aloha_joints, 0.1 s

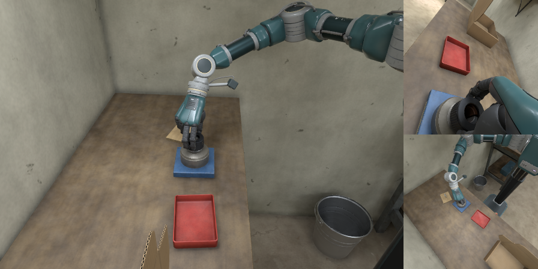R joints 84 61 -105 83 125 -48 -66, 550 -258 956, 0 -1 -100, 35 94 -1, 52, tips 15 14 124, 24 80 126, 6 81 126, -10 43 56, -22 42 51. Torso joints 790. Base. Camera 522 442 1486, 1 -81 -59, -100 -2 1
[1.465, 1.062, -1.833, 1.448, 2.180, -0.845, -1.155, 0.54, 0.015, 0.014, 0.124, 0.024, 0.080, 0.126, 0.006, 0.081, 0.126, -0.010, 0.043, 0.056, -0.022, 0.042, 0.051, 0.790, 0.000, 0.000, 0.000]

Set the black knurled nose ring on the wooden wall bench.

[1.420, 0.917, -1.762, 1.202, 2.278, -1.212, -1.625, 0.38, 0.015, 0.033, 0.121, 0.023, 0.069, 0.124, 0.006, 0.070, 0.123, -0.010, 0.043, 0.056, -0.021, 0.041, 0.052, 0.794, 0.000, 0.000, 0.000]
